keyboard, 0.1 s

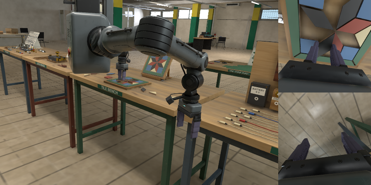R 218 405 810, 0 100 0, -36 0 93, 94. L -121 413 1682, 0 100 0, 72 0 -70, 36. Base. Camera 460, 1 30 95, 100 -5 0

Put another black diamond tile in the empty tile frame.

L> f2 x36
